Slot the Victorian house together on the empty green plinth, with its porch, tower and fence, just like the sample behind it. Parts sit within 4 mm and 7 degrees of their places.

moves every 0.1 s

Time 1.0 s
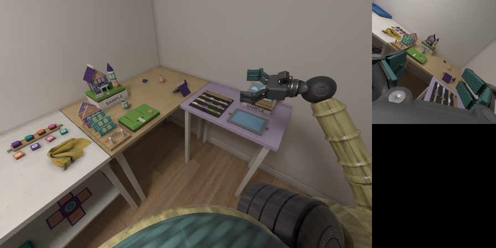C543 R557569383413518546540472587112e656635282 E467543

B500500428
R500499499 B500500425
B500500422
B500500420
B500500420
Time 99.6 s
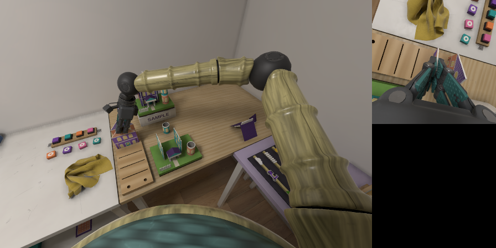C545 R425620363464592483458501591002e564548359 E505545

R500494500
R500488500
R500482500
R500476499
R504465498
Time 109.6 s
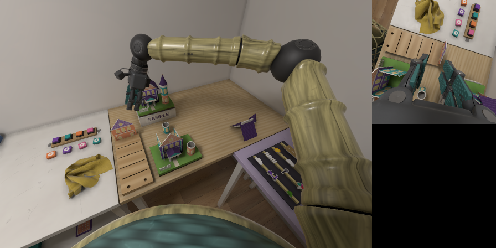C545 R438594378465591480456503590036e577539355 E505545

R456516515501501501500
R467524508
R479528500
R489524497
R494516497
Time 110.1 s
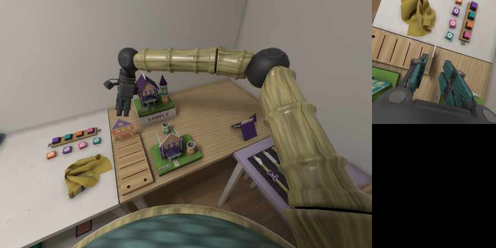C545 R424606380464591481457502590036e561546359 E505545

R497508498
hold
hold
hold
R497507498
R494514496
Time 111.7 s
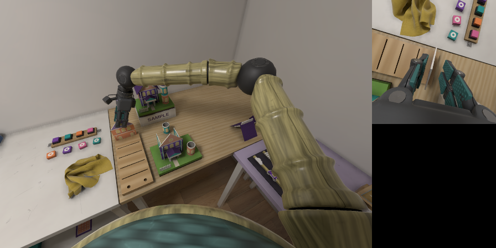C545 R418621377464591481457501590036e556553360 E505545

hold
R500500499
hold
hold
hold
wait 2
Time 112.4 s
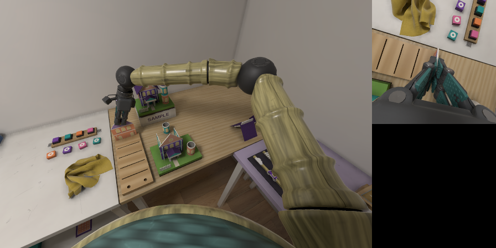C545 R418620377464591482457501590002e556553360 E505545

R500494500
R500487500
R501477499
R505469498
R515461496
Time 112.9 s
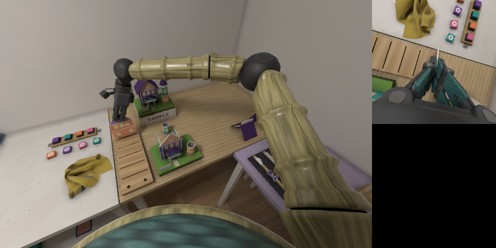C545 R419611376464592482457500590002e557548359 E505545

R525457494
R534460492
R540465490499500500500
R544472489
R547476488
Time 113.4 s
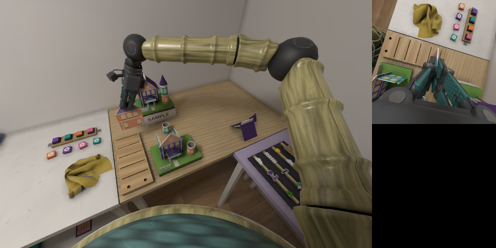C545 R438591372463591483458500591002e577538355 E505545

R549480488
R551484487
R552489487
R551494487
R545502489
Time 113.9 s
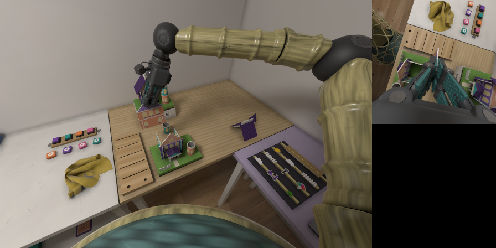C545 R465583365463591482458500591002e604535346 E505545

R536509491
R521514495
R509514498
R502509500
hold
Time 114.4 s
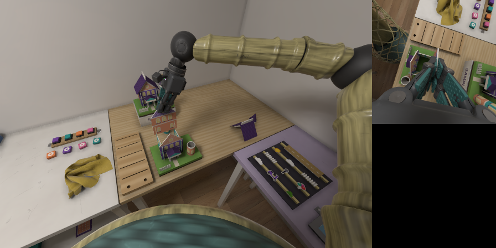C545 R476589363463591482457501590002e614539342 E505545

hold
R499500499
R499501500
R499501500500500499500
R500501500
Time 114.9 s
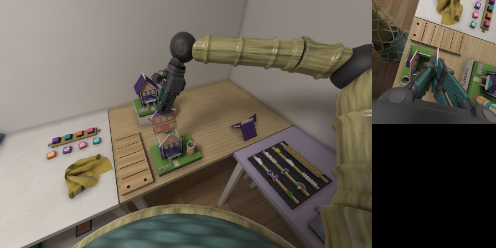C545 R476589363464591482457501590002e613539342 E505545

R500502500
R500504500
R500505500
R500506500
R499506500
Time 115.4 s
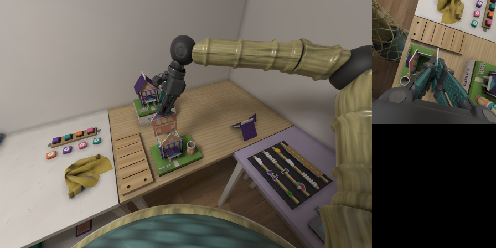C545 R476592363464592482457502590002e613540343 E505545

R499505500
R500505500
R500506500
R500506500
R500506500
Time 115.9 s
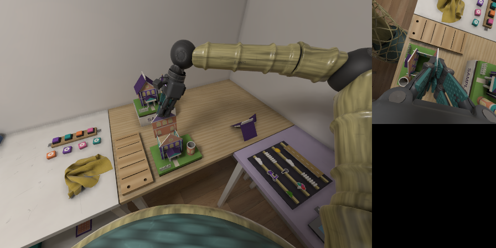C545 R476594363464591482457501590002e614541343 E505545

R500506500
R500506500
R500506500
R500506500
R499506499
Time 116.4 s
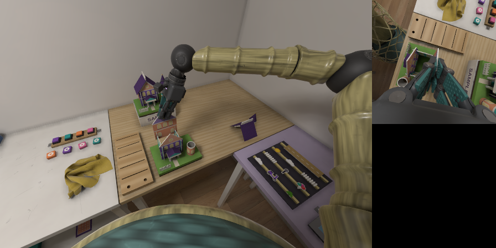C545 R476597363464591482457501590002e614543343 E505545

R499506499
R500506500
R500506500
R500506500
R500505500
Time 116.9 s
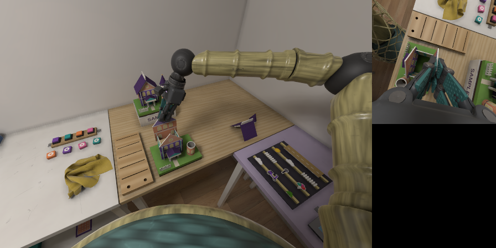C545 R476601363464591482457501590002e614544344 E505545

R500505500
R500506500
R500506500
R500506500
R500506500
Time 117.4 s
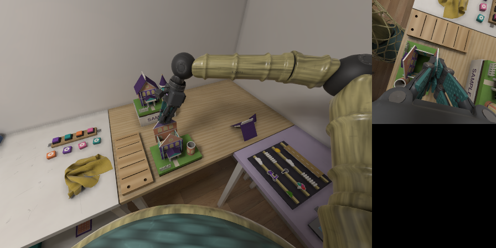C545 R476604363464591482457501590002e614545344 E505545

R500506500
R500506500
R500506500
R499506500
R499506500
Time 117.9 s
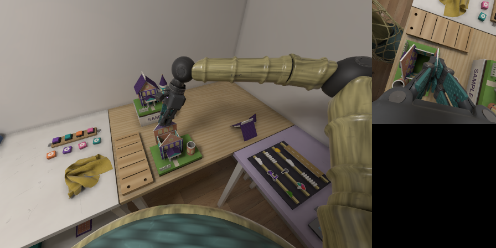C545 R476607363464591482457501590002e614547345 E505545

R500506500
R500506500
R500506500
R500506500
R500506500
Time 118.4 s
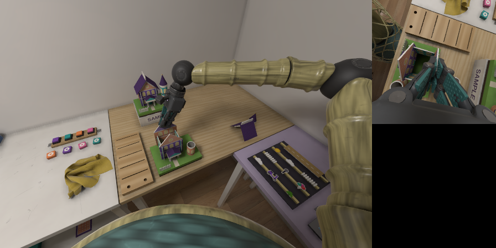C545 R476610363464591482457501590002e614548345 E505545

R500506500
R500506500
R500506500
R500506500
R500506500
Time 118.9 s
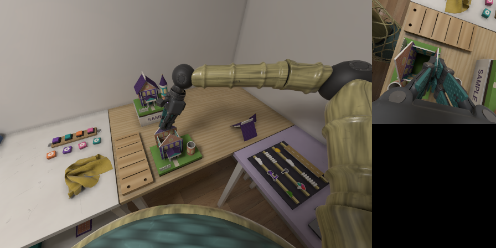C545 R476613363464591482457501590002e614550345 E505545

R500506500
R500506500
R500506500
R500505500
hold
R500504500
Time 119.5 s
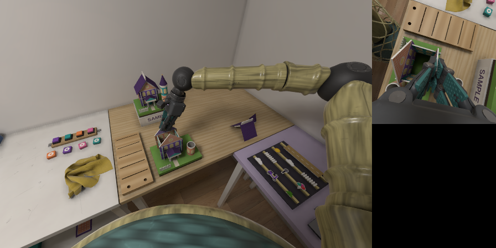C545 R476615363464591482457501590002e614551346 E505545

hold
hold
R500500500500500500500
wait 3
R500500500500500500516
hold
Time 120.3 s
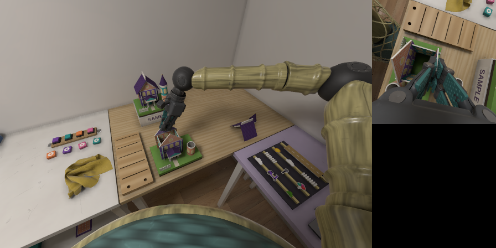C545 R476615363464591482457501590008e614551346 E505545

hold
R499500500
hold
hold
hold
R504492502
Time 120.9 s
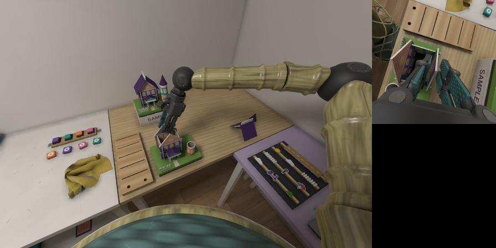C545 R476615363464591482457501590022e614551346 E505545

R509483504
R518472507
R527466509500499499508
R538470513
R546481514500500499500
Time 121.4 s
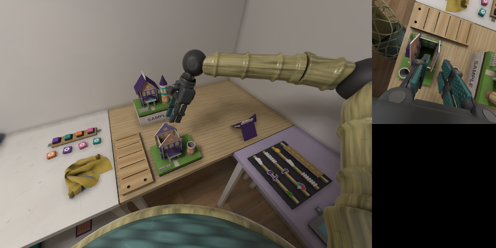C545 R488601368464592482457501590030e623546339 E505545

R550489515
R551492515
R551495515501500499500
R552498515
R552500515500500498500
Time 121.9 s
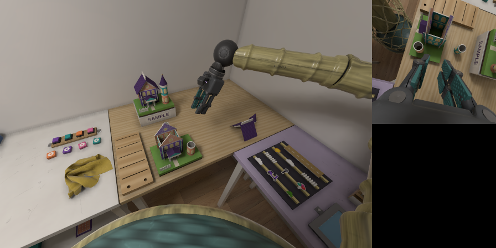C545 R517597376465592483457501590030e642548325 E505545

R552501515e525509478
R551502515e524511478
R552504515501500498500e522508478
R552505514e520508479
R551506515
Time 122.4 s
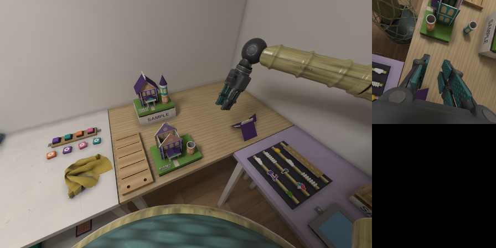C545 R545599384466593483457501591030e654553313 E505545

R550509514
R550511514501500498500
R550513514
R549515513
R547519513
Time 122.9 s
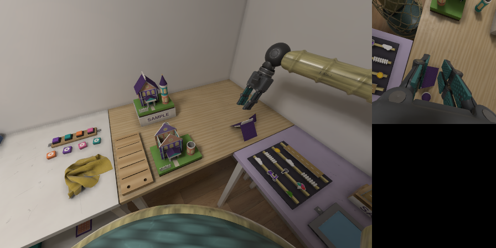C545 R574605392468593484457501590030e663558303 E505545

R544524512
R531530507500500498500
R518531503e504513496
R505524501e502512499
R498516499
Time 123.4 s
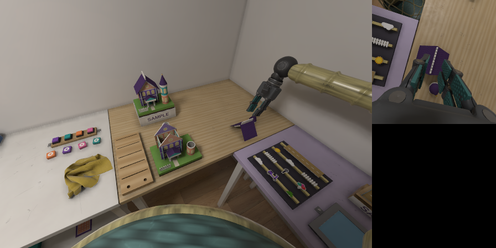C545 R589620395469594484457502590030e666564299 E505545

R496508499
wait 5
R499499499
hold
R499499500
hold
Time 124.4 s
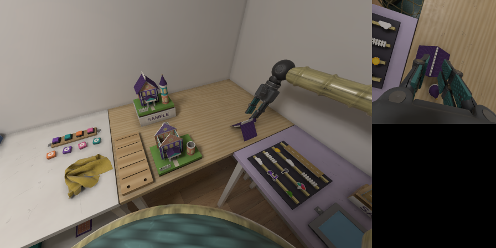C545 R588622395469594484457501590030e666564300 E505545

hold
R495505497
R491512495
R491515496
R493515497
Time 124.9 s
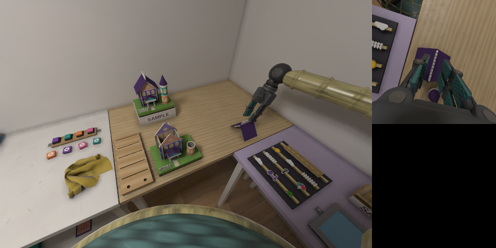C545 R585626394469594484457501590030e666566300 E505545

R496512498501500500500
R497508498
hold
R499501500
R499500500500500500470
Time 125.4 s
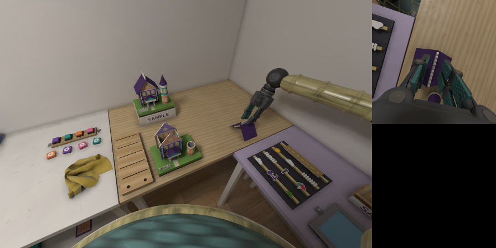C545 R584630393469594485457501590030e666567300 E505545

hold
hold
hold
hold
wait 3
R499491500
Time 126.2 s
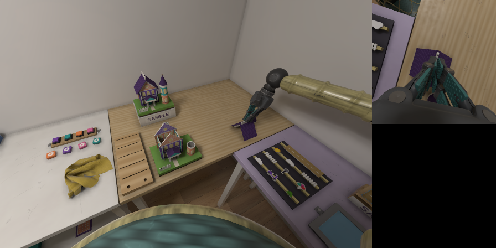C545 R584630393469594485457501590003e666567300 E505545

R498480499500502500500
R495466498500506500500
R490456496500509500500
R482452493500511500500
R475453490500514500500e499485498
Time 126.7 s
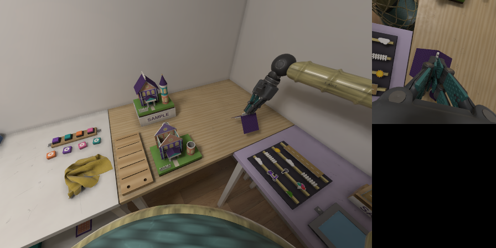C545 R579612391467594489469500595003e666560298 E505545

R469456488500516500500
R466461486499516501500
R462465485499517501500
R460468485500518500500
R459472485500519500500
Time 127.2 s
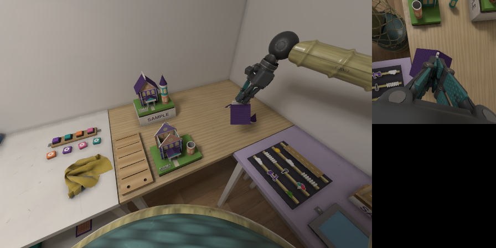C545 R560591384466594500501501600003e664550298 E505545

R459476484500519501500
R459479484500518501500
R458481484500518500500e487480511
R457483483500519500500
R457485483500519500500
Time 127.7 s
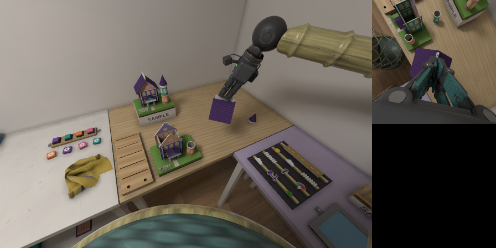C545 R538580375469594512536500593003e657538303 E505545

R457487482500519501500
R456489483500519501500
R454491482500518500500
R452493481500518500500e465469520
R451496480500518500500
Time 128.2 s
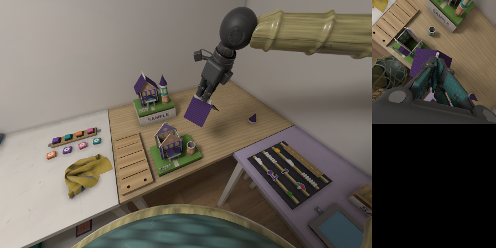C545 R513574365475594523567499574003e641520312 E505545

R450499480500518501500
R450504481500517501500
R451510481500515500500
R456521482499514500500e450480521
R463529485500512501500e455490521
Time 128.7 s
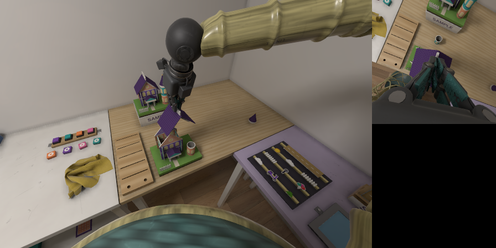C545 R487579355484594529586499550003e614504323 E505545

R477535491500508501500
R491536496500505500500
R498528499
R500518500
R500508500
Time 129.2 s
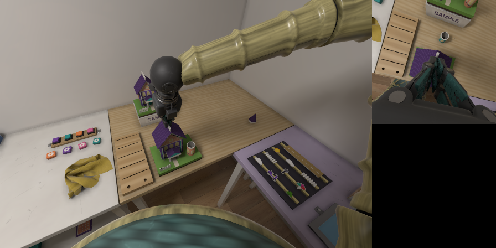C545 R480595352486594531590499543003e603505330 E505545

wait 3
R500500500
hold
R501501500
hold
hold
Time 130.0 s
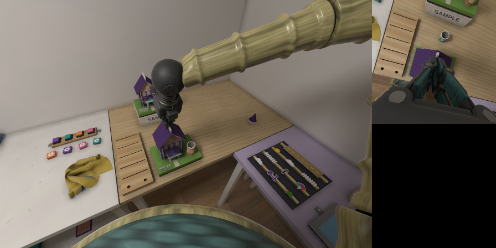C545 R481596352486594531590499543003e604505330 E505545

hold
hold
R499501501502500502500
R498503502505500504500
R499505501505500504500
R499505501
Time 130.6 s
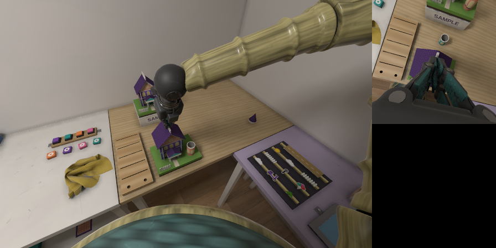C545 R480597353482592536590501543003e605506330 E505545

R499504501
hold
R499501501
R499500502
R498500503
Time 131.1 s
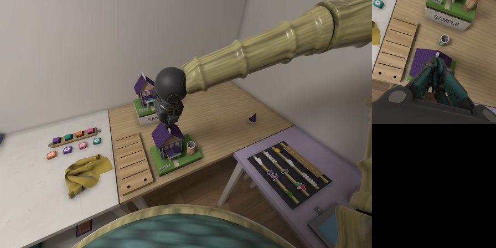C545 R480598353482592536590501543003e604506331 E505545

R498500503498500499500
R498500502497500498500
R499501502497500498500
R499502501497500499500
R499502501498500499500
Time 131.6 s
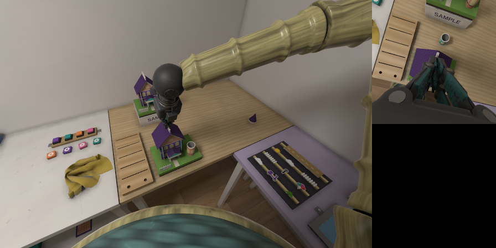C545 R479599355484594532590501543003e603507332 E505545

R500502500
R500503499
R500503498
R500504499
R500505500
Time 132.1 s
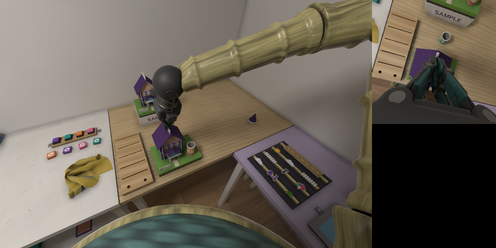C545 R479601354485594531591501543003e602508333 E505545

R500505500
R500503500
R500500500
hold
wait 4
R500500500500500500518
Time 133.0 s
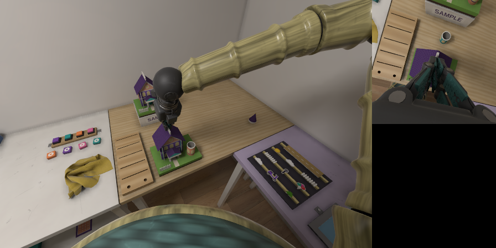C545 R479602354485594531591501543003e602508333 E505545

hold
hold
hold
hold
hold
R501490496
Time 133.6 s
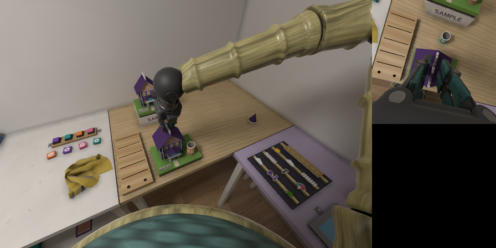C545 R479601354485594531591501542024e602508333 E505545

R504480495500499500500
R509474506500493500500
R513475520500486501540
R513489532501483501540
R509505536501482501540
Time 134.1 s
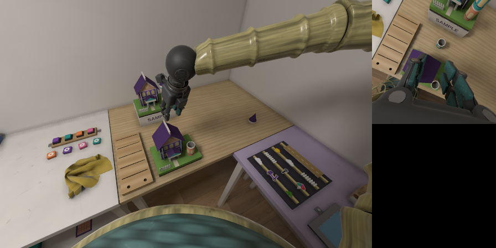C545 R484592363478593528580501561055e613510329 E505545

R504514535501482501524
R502518532502482502500
R502521530502481502500e511536512
R500523527501481502500e507536513
R496526525501482501500e502534514
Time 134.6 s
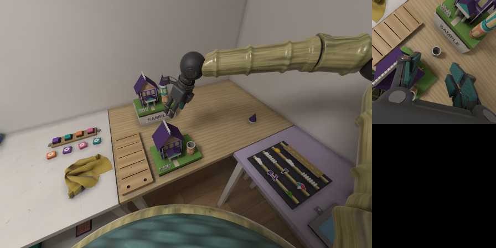C545 R485603380466592519553502585066e619529335 E505545

R494529524502482501500
R491535521502482502500
R488539518502483502500
R485539512501488501500
R484535507501494500500
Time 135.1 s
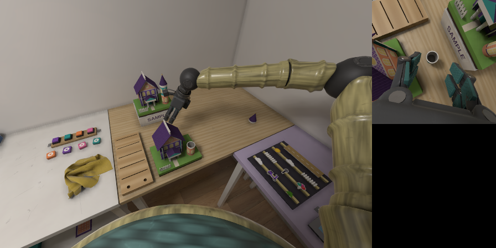C545 R479623389460591510527502596066e615547344 E505545

R487525503501498500500
R492516501
R497508500
hold
hold
R500499500
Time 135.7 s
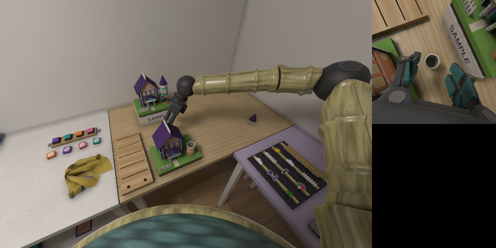C545 R476629390460591510526501597066e611550347 E505545

hold
hold
R496507498
R493515497
R490521498
R490522501
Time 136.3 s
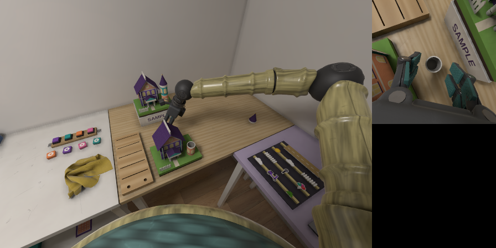C545 R474634389460591510526501597066e609553348 E505545

R491520502
R492516502
R495512501
R497507501
R498503500
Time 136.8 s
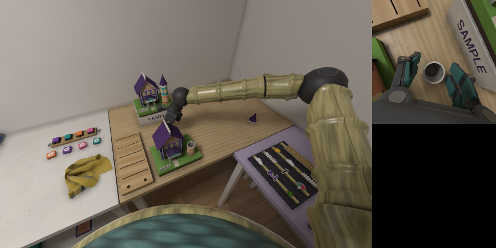C545 R470643390460591510526501597066e605557351 E505545

hold
hold
R500500500500500500466
hold
hold
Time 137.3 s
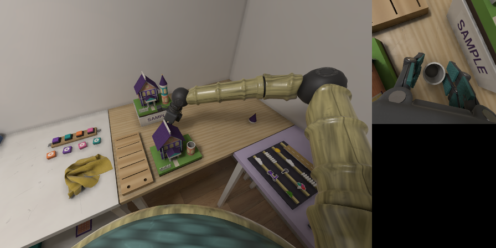C545 R470643390460591510526501597040e604557351 E505545

hold
hold
hold
R499492500
R499483500500500500490e504496498
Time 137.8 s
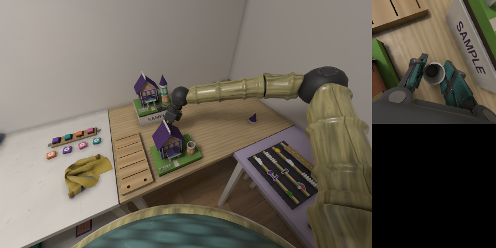C545 R470641390460591510526501597038e604556351 E505545

R500470499e505488496
R500459499e503480495
R500451500
R500450499
R501450498500499500500
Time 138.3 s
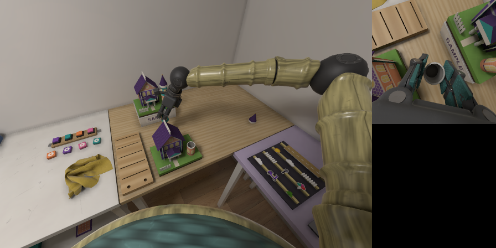C545 R470617390460591510526501597037e607546348 E505545

R504451495
R513458486500498500500
R523469475500497500500
R530480468500497500500
R534489465500496500500
